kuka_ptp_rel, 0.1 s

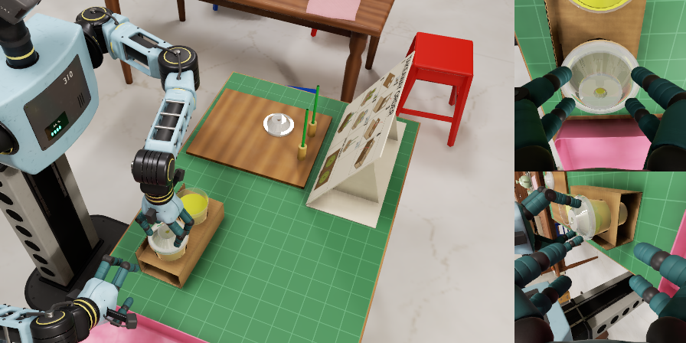R joints 19 54 1 95 -68 101 -70, 436 -284 177, -1 82 -57, 2 -57 -82, 59, tips 19 -38 120, 19 38 120, -19 38 120, -19 -38 120. L joints 91 -8 -88 68 -89 92 75, 438 -123 137, 0 0 -100, 100 -3 0, 57, tips 19 37 131, 19 -35 131, -19 -35 131, -19 36 131. Torso joints 653. Base. Camera 853 -655 1125, -23 60 -77, 93 38 2

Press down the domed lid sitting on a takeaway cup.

L: PTP_REL {A1 -0.30, A2 0.24, A3 -0.25, A4 0.40, A5 -0.19, A6 -0.30, A7 0.15}
L: GRIP(60.5)
